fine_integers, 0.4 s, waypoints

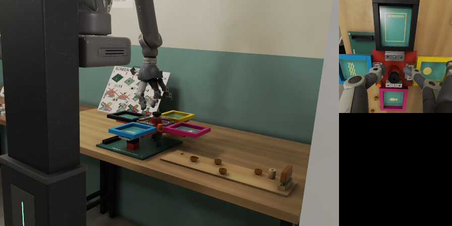R 537 157 967, 0 -1 -100, 100 3 0, 44, tips 0 -36 176, 30 124 157, 0 31 178, -30 125 157. Base. Camera -595 -775 1267, 79 57 -22, 59 -80 5
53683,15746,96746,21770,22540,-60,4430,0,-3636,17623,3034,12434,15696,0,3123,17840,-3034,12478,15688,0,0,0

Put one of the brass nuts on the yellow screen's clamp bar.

50387,4427,96591,21664,22692,-83,3047,0,-2900,17488,3034,12338,15791,0,2366,17633,-3034,12402,15738,-1,0,0
